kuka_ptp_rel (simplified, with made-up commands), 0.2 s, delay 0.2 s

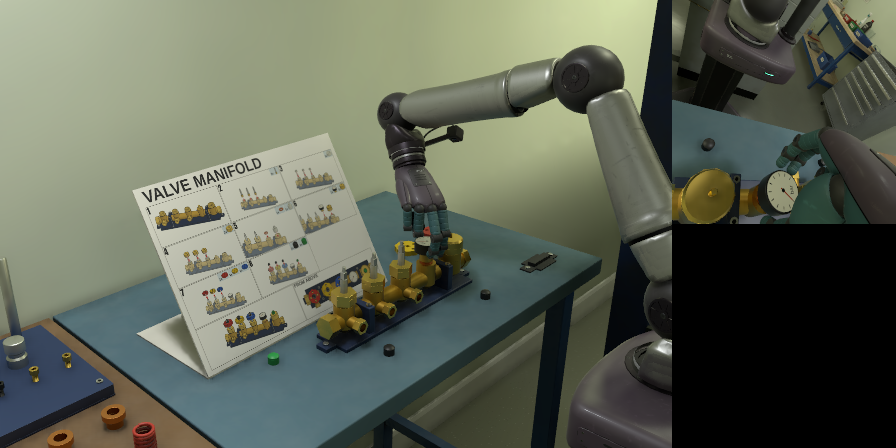R joints 15 39 20 70 7 105 -147, 500 19 104, 0 1 -100, -88 47 0, 52, tips 15 13 124, 24 80 125, 6 81 125, -10 40 66, -21 39 60. Torso joints 604. Base. Camera -217 966 632, 65 -65 -38, -71 -70 -1

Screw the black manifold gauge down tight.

GRIP(41.3)
SET_thumb({thumb_x 0.0, thumb_y 3.0, thumb_z 0.0})
SET_index({index_x 0.0, index_y -3.0, index_z 0.0})
SET_middle({middle_x 0.0, middle_y -2.0, middle_z 0.0})
